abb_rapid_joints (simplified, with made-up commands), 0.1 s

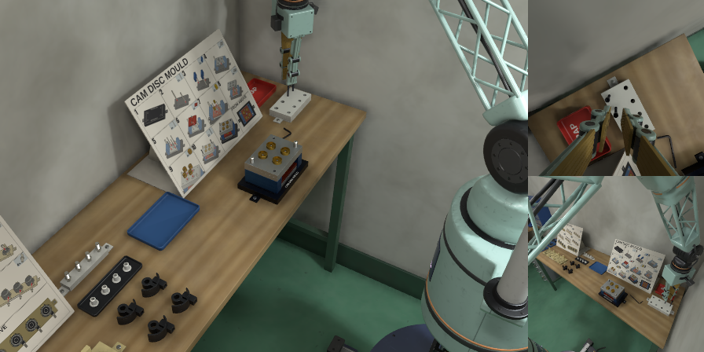R joints 29 49 95 0 35 97, 758 -404 104, 0 0 -100, -81 59 0, 22. Torso joints 162. Camera 54 994 1122, 36 -64 -68, -87 -50 1
MoveAbsJ [29.1,49.3,95.3,0.2,35.2,97.0], v10, fine, tool0;
g_MoveTo 21.9;
Set_torso [161.8];

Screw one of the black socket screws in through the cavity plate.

MoveAbsJ [29.0,49.7,95.5,0.1,34.4,97.1], v60, fine, tool0;
